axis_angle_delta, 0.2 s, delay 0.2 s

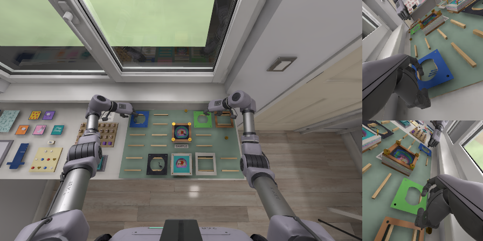R 539 -201 92, -2 -6 -100, 23 97 -7, 18, tips 15 24 108, 23 69 110, 5 43 74, -11 41 66, -27 38 60. L 548 346 38, 0 0 -100, -17 99 0, 21, tips 15 -22 108, 23 -71 110, 5 -44 74, -11 -40 66, -27 -38 59. Base. Head 0 69. Camera 216 0 814, 36 0 -93, 0 -100 0

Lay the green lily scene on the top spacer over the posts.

right position: 0.0 0.0 -3.0; gripper: 1.8; thumb: 0.0 0.0 0.0; index: 0.0 0.0 -0.1; middle: 0.0 -0.1 0.0; ring: 0.0 0.0 -0.1; little: 0.0 0.0 -0.1
left position: 0.0 0.0 0.0; rotation: -0.34 0.91 0.26 0.1; gripper: 2.1; thumb: 0.0 0.0 0.0; index: 0.0 0.0 0.0; middle: 0.0 0.0 0.0; ring: 0.0 0.0 0.0; little: 0.0 0.0 0.0
base: 0.0 0.0 0.0
head: -0.1 0.0
